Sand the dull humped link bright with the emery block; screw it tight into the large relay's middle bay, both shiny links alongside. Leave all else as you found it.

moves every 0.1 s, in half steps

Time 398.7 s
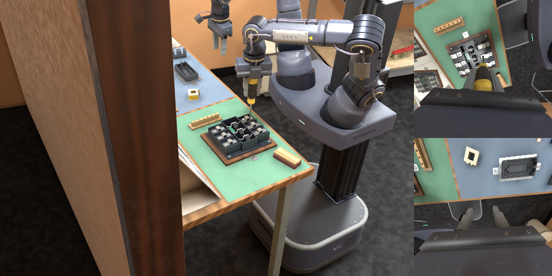C539 R510719655500600500451500587045e569632699 L535711570500600500599500510029e606642539

L502490499
L502482499500494500500
L503484501500462500500
L503492501500428500500
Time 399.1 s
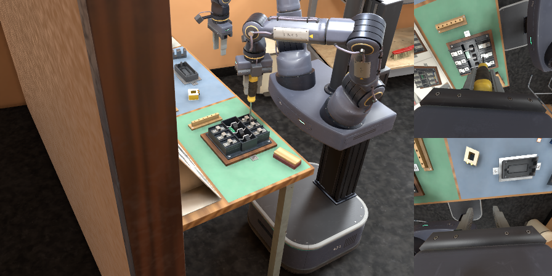C539 R510719655500600500451500587045e569632699 L535709570501600500597499523029e607641541

L502496499500412500500
L502496499500414500500
L503492501500444500500
L501488502500474500500
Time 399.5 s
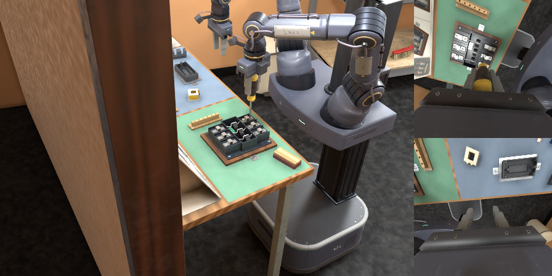C539 R510719655500600500451500587045e569632699 L535708570501600500570499571029e608638544

L499490509500482500500
L496492517500478500500
L491494521498472501500
L489498521498468501500
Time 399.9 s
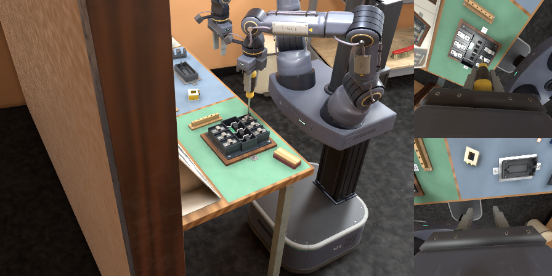C539 R510719655500600500451500587045e569632699 L534707573500600500556500583029e606638546

L492500523501468502500
L492500523501468502500
L492502518500470500500
L493506516500474500500
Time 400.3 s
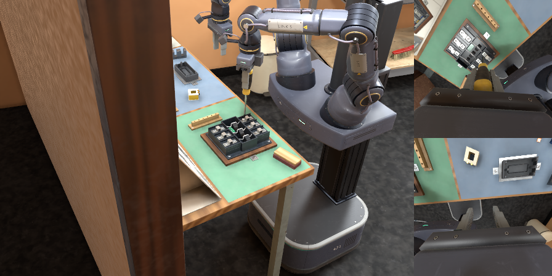C539 R510719655500600500451500587045e569632699 L531707578500600500534500594029e603638549

L497508510500482500500
L501508504500488500500
L503504501
hold
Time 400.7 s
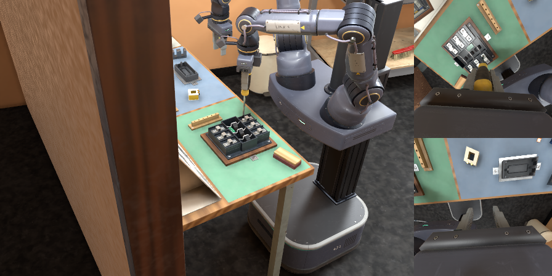C539 R510719655500600500451500587045e569632699 L530709579500600500525500597029e602638549

hold
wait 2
L502508499e497504493
L502514499501508502500e496506489
L502510499500544500500
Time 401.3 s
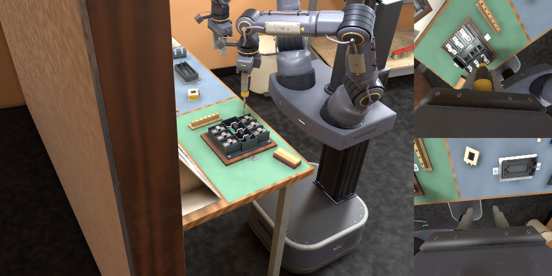C539 R510719655500600500451500587045e569632699 L531710579500600500527500596029e601639548

L502506499500582500500
L501506497500598500500
L501506497500602500500
L502506499500602500500
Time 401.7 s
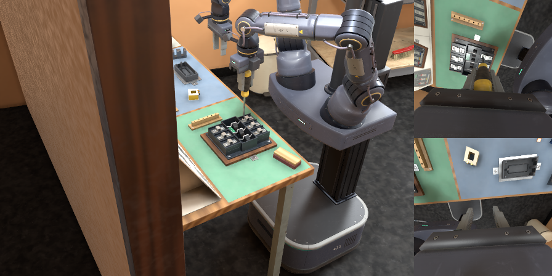C539 R510719655500600500451500587045e569632698 L530710579500600500582500557029e600641545

L502506499501602502500
L502506499501606502500e488522475
L500506500500606500500
L501506502500604500500
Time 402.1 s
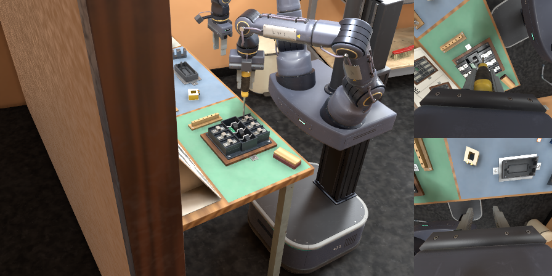C539 R510719655500600500451500587045e569632699 L530710579500600500598500482029e597645540

L503504501500602500500
L503504501501604502500
L503504501502596499500e486526475
L502496499502560499500
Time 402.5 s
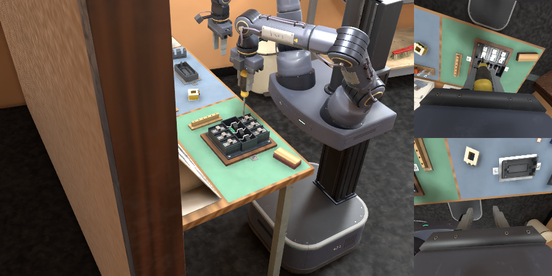C539 R510719655500600500451500587045e569632699 L530710579500600500558500419029e595650536

L502490499502514499500
L503490501500460500500
L503494501498416501500
L502498499500398500500
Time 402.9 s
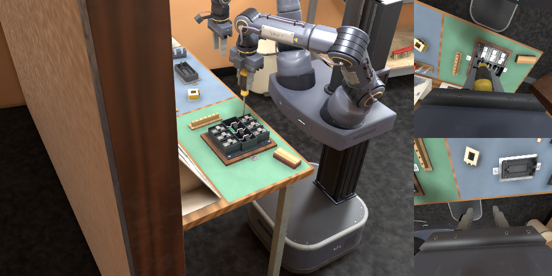C539 R510719655500600500451500587045e569632699 L530709579500600500576500435029e596648537

L504498499500396500500
L504498499500398500500e511482517
L504498499498398501500
L502498499500396500500
